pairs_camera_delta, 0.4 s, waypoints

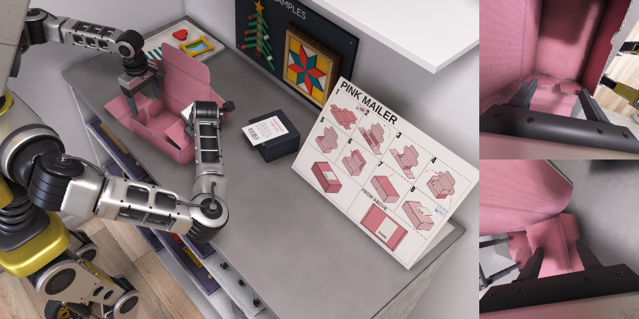R -125 -81 1379, -20 15 97, 67 74 2, 62. L -284 -173 1463, 7 67 74, -65 59 -48, 81. Base. Camera 1090, -1 -64 -77

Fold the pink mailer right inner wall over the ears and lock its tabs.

R: position x=-6 y=-5 z=+23 rotation rx=-5.5 ry=+14.1 rz=-8.6 grip=+1 | L: position x=-4 y=+13 z=+15 rotation rx=+0.2 ry=-0.5 rz=+0.7 grip=+1
